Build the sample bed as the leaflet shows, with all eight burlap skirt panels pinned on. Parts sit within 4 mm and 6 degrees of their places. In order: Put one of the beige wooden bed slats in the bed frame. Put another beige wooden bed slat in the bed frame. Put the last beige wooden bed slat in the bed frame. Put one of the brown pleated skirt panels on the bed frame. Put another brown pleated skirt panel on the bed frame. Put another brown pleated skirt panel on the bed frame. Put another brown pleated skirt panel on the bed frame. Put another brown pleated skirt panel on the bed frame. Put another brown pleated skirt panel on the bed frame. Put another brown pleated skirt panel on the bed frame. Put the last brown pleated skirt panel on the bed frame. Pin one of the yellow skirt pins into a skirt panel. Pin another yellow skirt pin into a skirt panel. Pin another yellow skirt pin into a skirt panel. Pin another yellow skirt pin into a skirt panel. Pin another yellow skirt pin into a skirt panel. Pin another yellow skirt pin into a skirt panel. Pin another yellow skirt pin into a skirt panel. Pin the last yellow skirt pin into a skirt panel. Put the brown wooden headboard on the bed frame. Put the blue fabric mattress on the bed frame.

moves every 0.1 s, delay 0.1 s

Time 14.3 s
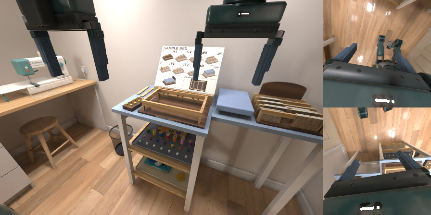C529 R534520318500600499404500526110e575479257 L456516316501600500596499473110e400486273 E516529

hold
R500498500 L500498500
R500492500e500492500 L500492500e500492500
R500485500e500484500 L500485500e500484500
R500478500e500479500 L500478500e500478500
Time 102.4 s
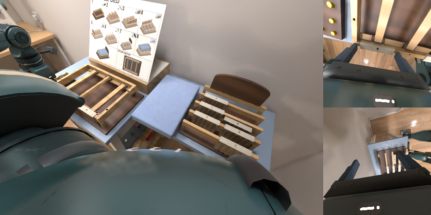C552 R623531310500600500448500414110e605488238 L387595348497600494583499445107e378526278 E531552

L500484500
L500489501
hold
hold
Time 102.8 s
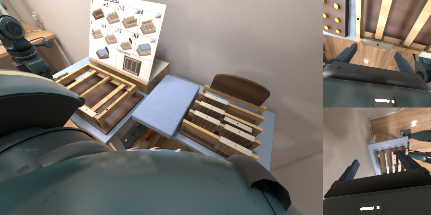C551 R623531310500600500448500414110e605488238 L387589349498600495583499445107e377525277 E531552

hold
L507492499500500500460
L516484498500500500460
L531485496500501500460
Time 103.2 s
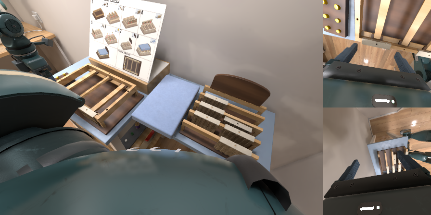C552 R623531310500600500448500414110e605488238 L389587348498600494583499445102e378525277 E531552

L544492494500503500460
L551498493500507500460e501504509
L552500493500510500460e502506514
L553500493500514499463e503505517
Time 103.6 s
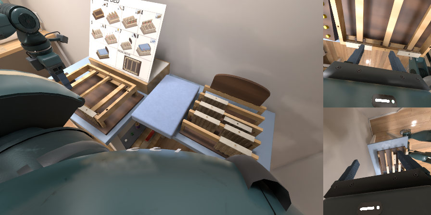C551 R623531310500600500448500414110e605488238 L407583346497600495579500439066e378525279 E531552

L553501493500516499500e505505522
L553501493500518499500e507508527
L553500494500518499500
L553501493500518499500
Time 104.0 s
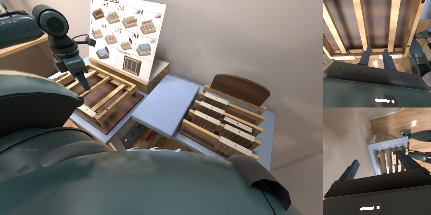C552 R623531310500600500448500414110e605488238 L429583343496600496562499422033e380528288 E531552

L553501493500518499500
L553501493500518499500
L553501494501518499500
L553501494501518499500
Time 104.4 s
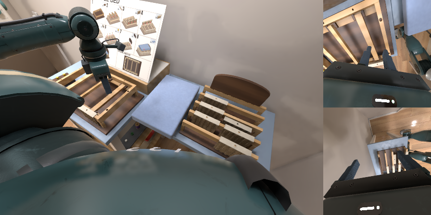C551 R623531310500600500448500414110e605488238 L452584340496600498540500408033e386532304 E531552

L553500493500518499500
L554500493500518499500
L554500493500518499500
L553501493500518499500e545510535
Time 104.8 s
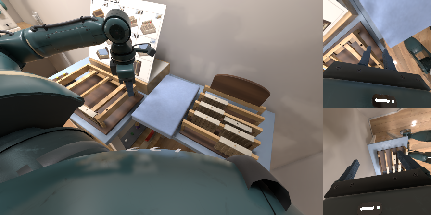C552 R623531310500600500448500414110e605488238 L474583337496600500514500401033e400539322 E531552

L553501493500518498500e549506531
L553500493500518498500
L553500493500518499500
L554500493500518499500
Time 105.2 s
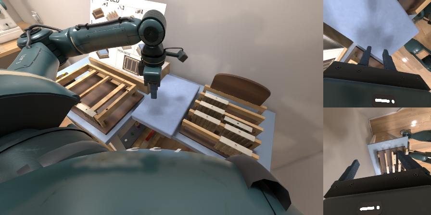C552 R623531310500600500448500414110e605488238 L496583334498600501488501401033e420542336 E531552

L553501493500518499500
L553500493500518499500
L553500493500517498500
L554500493500516498500
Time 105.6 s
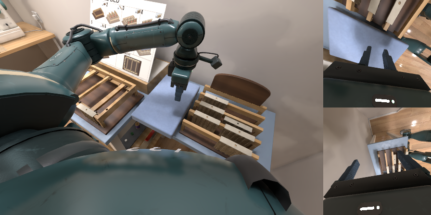C552 R623531310500600500448500414110e605488238 L519583331498600502462501407033e444544342 E531552

L553501492500514499500
L552504492500510499500
L548509493500506499500
L534516496500503499500
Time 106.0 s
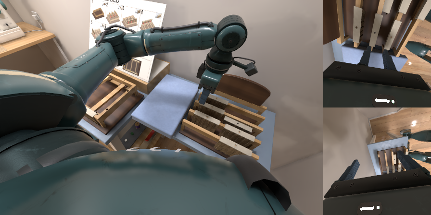C551 R623531310500600500448500414110e605488238 L541584328499600502446501416033e466544342 E531552

L519519498
L507513500
L502505500
Le498496501
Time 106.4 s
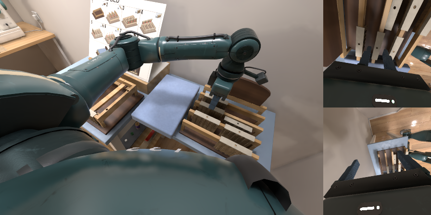C552 R623531310500600500448500414110e605488238 L548590327500600502445501417033e475547340 E531552

hold
hold
L500506500
L500512500500501500500
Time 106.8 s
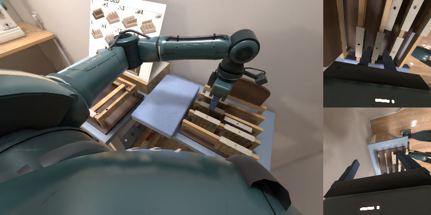C551 R623531310500600500448500414110e605488238 L549590327500600502445502417033e475546340 E531552

L500516500
L500514500
L500509500
hold
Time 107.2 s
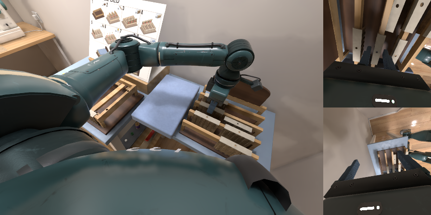C552 R623531310500600500448500414110e605488238 L549596327500600502444501417033e474549340 E531552

hold
hold
L500500500500500500466
hold
hold
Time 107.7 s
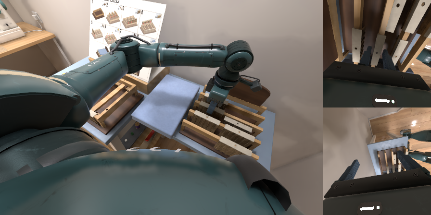C551 R623531310500600500448500414110e605488238 L549596327500600502444502417028e474549339 E531552

hold
hold
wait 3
L499487499
L499473499
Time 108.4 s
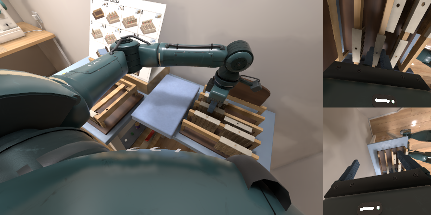C551 R623531310500600500448500414110e605488238 L549596327500600502444502417020e474549339 E531552

L498461498
L496458497e500473503
L488463498e491470505
L477475501e480481506
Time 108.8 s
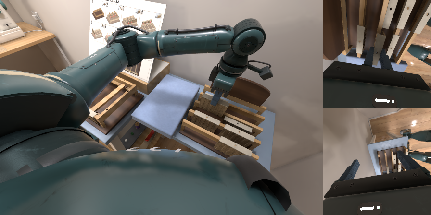C552 R623531310500600500448500414110e605488238 L548582326500600502444502417020e474542340 E531552

L463488502e463494508
L452495503e453500507
L446499504e448502504
Re500499500 L445499504
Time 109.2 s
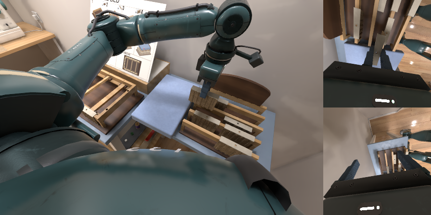C552 R623531310500600500448500414110e605488238 L533575327501600502444502417020e461537343 E531552

L445501503
L445501503e444499492
L445500503
L444500503
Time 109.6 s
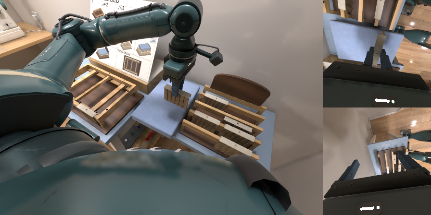C552 R623531310500600500448500414110e605488238 L510576328500600501444501417020e437538342 E531552

L445500504
L445500504
L445500503
L445499503
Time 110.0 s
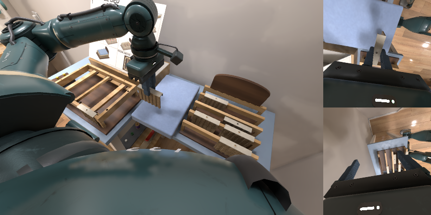C552 R623531310500600500448500414110e605488238 L487576330501600501444501417020e413537332 E531552

L445499503
L445500504
L445500504
L445499503
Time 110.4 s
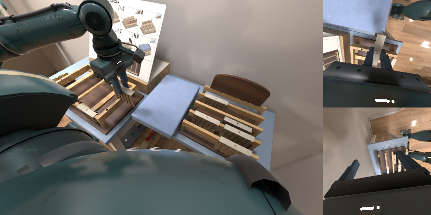C552 R623531310500600500448500414110e605488238 L464576331501600501444501417020e391534312 E531552

L445499503500500501500
L445499503
L445500503e485494449
L445500503e490497454
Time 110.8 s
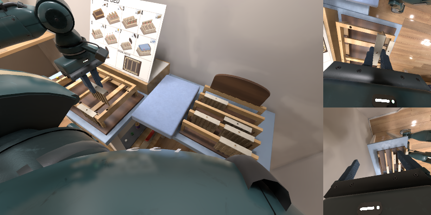C551 R623531310500600500448500414110e605488238 L441576332501600500444501417020e380529289 E531552

L445499503500500501500e494497460
L446500503e496499465
L451506503
L460513503
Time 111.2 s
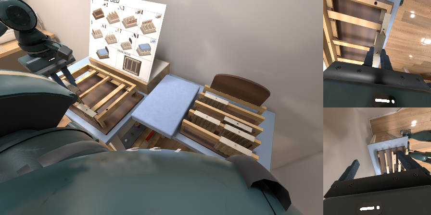C551 R623531310500600500448500414110e605488238 L418576334501600500444501417020e376528271 E531552

L477525503
L493535503
L501536503
L502529503
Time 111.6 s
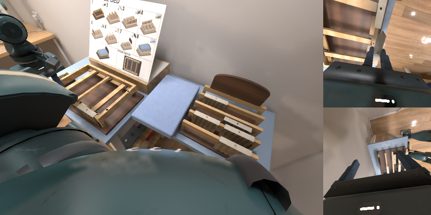C551 R623531310500600500448500414110e605488238 L407586335501600500444500417020e376528266 E531552

L501517502
L501506501
hold
hold
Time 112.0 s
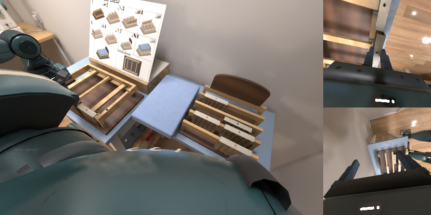C552 R623531310500600500448500414110e605488238 L408594336500600500444500417020e376528267 E531552

hold
L501501501
L502502503
L502502504500499499500
L502502503
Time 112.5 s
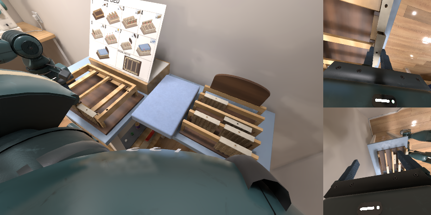C551 R623531310500600500448500414110e605488238 L408594337501600500444501417020e376528268 E531552

L502503502
L501505501
L500506500e500504501
L500506500501500500500
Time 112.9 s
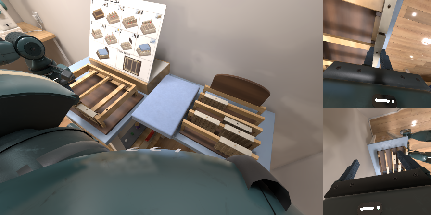C551 R623531310500600500448500414110e605488238 L409596337501600500445501416020e376528270 E531552

L500505500
L500505500
hold
L500500500
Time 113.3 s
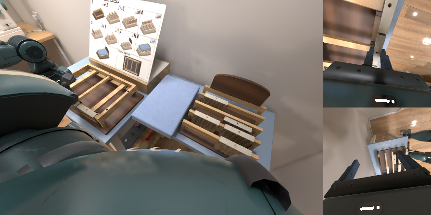C551 R623531310500600500448500414110e605488238 L409598337501600501445501416020e376529269 E531552

hold
hold
hold
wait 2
L500500501500500500514
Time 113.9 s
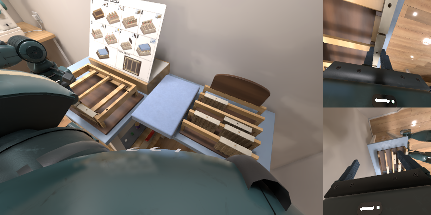C551 R623531310500600500448500414110e605488238 L409598337501600501445501416020e376529269 E531552

hold
hold
hold
hold
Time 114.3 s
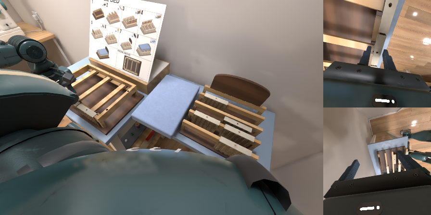C551 R623531310500600500448500414110e605488238 L409598337501600501445501416034e376529269 E531552

hold
L500487500500500500540
L502474500500501500540
L512466500500502500540
L523466501500503500540
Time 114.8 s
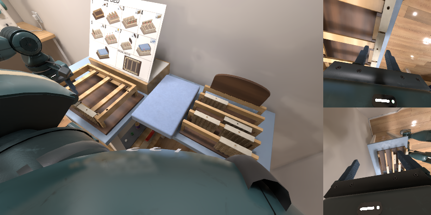C551 R623531310500600500448500414110e605488238 L410591337501600501444502417052e376528269 E531552

L538474502500506500540e502503523
L548485503500510500540e504506534
L554494503500513501500e507508543
L555498503500516501500
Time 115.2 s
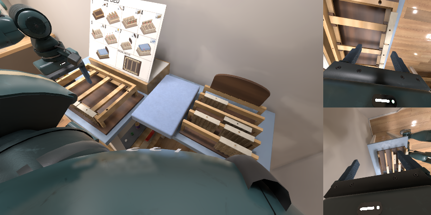C551 R623531310500600500448500414110e605488238 L426581338501600501436502424088e377529277 E531552

L555500502500517500500
L555501500500518500500
L555501499500518500500
L555501497500518500500
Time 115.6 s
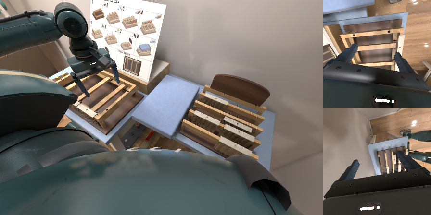C551 R623531310500600500448500414110e605488238 L449581339500600502418501442106e383532298 E531552

L555501496500518500500
L554500494501518500500
L554500492501518500500
L554500491500518500500
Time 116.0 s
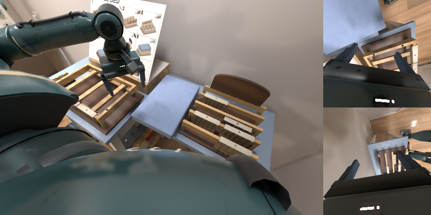C552 R623531310500600500448500414110e605488238 L472581336499600503406500466106e397536319 E531552

L554501490500518499500e550504536
L554501488501518499500
L553500486501518500500
L553499484500518500500
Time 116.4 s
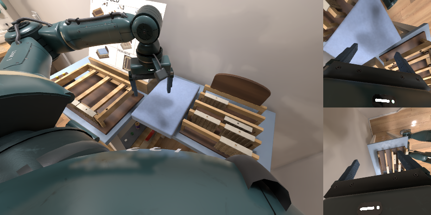C552 R623530310500600500448500414110e605488238 L495580332499600504400500491106e418538335 E531552

L553500483500518499500
L553500483501518499500
L552500483501518499500
L552500483501518499500
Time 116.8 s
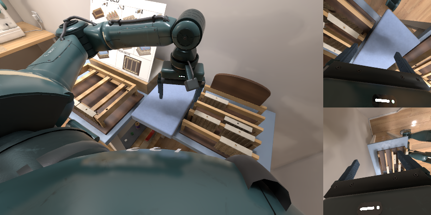C552 R623530310500600500448500414110e605488238 L517580325500600505402499518106e442539343 E531552

L553500483501518499500
L552500482501518499500e553495495
L552500482501517499500
L552500483500515499500
